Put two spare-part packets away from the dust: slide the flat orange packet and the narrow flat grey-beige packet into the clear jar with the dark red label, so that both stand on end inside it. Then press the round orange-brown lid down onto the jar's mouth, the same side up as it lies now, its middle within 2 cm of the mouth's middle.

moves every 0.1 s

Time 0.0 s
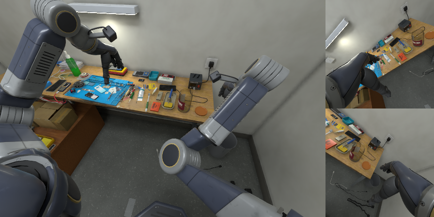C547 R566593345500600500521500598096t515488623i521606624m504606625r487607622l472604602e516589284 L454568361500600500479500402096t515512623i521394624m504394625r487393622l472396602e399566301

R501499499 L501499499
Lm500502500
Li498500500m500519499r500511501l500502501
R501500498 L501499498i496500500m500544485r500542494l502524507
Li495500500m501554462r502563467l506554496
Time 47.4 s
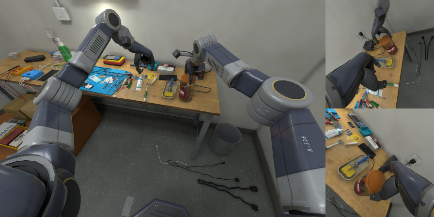C547 R539598401503600500496500600080t515500625i524596627m506594625r490543556l478542550e570552302 L481581390500600500412500453030t515484624i515422626m507456574r490460566l479461560e425563320

R501504498
R501504497
hold
hold
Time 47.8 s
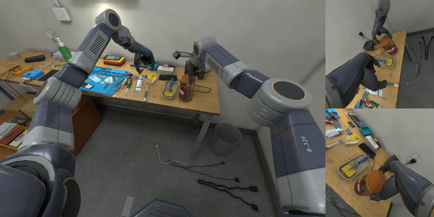C547 R539598401503600500496500600080t515500625i524596627m506594625r490543556l478542550e570553303 L481581390500600500412500453030t515484624i515422626m507456574r490460566l479461560e424563320

R501501498t499514501m500489500
R501499498t500505500i500499500m500496500
Rt500499500i500501500m500501500
Rt500498500i500502500m500502500
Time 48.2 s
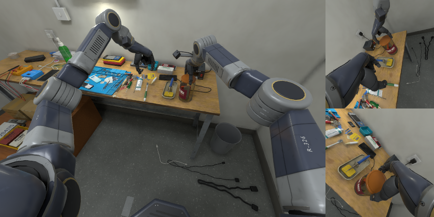C547 R538598401503600500496500600083t515498625i524597627m506595625r490543556l478542550e570553303 L481581390500600500412500453030t515484624i515422626m507456574r490460566l479461560e424563320

Rt500497501i500503500m500503500
Rt500497500i500503499m500504500
Rt500493499i500505499m500510500r500498504l500499503
Rt500493498i500506498r500499503
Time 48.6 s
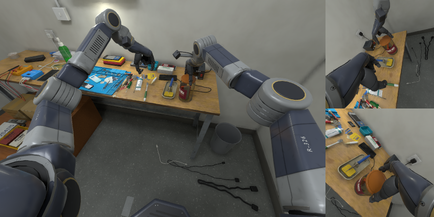C547 R539598401503600500496501600094t515492624i524599626m506604625r490542558l478541552e570553303 L481581390500600500412500453030t515484624i515422626m507456574r490460566l479461560e424563320

R500498498i500507498r500498507l501498506
R500496498t500497499r500499504l501499503
R501491498r500500504
R501484498r500500502l500500502
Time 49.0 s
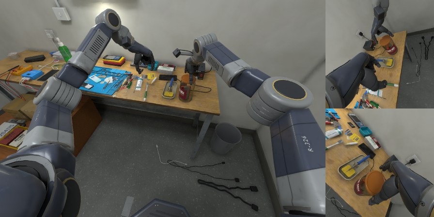C547 R539596401503600500496500600096t515488623i524605625m506606625r490541563l478539556e569552302 L481581390500600500412500453030t515484624i515422626m507456574r490460566l479461560e424563320

R503470496i500501500r500500502l500500503
R507459493r500500502l500500502
R517461485r500500502l501500502e517478492
R528471476r500499501
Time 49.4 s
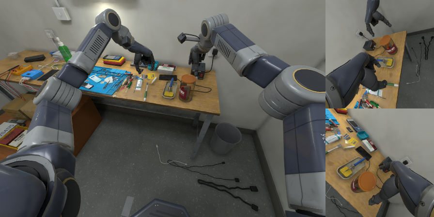C547 R544580397503600500496500600096t515488623i524604625m506606625r490541566l479539559e573544300 L481581390501600500412500453030t515484624i515422626m507456574r490460566l479461560e425563320

R537480471
R538486470
R531491475
R521494482e522496486
